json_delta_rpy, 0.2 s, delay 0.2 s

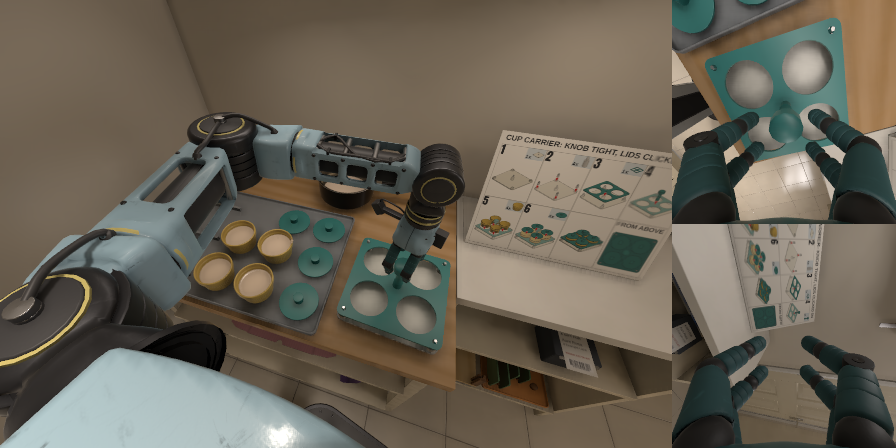R 471 -375 630, 98 8 -20, 20 2 98, 36, tips 19 -26 131, 19 26 131, -19 26 131, -19 -26 131. L 441 71 560, -1 0 -100, 100 -9 -1, 50, tips 22 32 130, 19 -34 131, -19 -30 130, -19 33 131. Base. Head 32 49. Camera 120 40 1010, 56 35 -75, 52 -85 0

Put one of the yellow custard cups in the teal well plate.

{"left": {"position": {"x": -10.8, "y": 42.2, "z": 2.4}, "rotation": {"roll": 0.1, "pitch": -0.1, "yaw": 3.6}, "grip": 0.89, "middle": {"middle_x": 0.0, "middle_y": 1.2, "middle_z": 0.0}}}
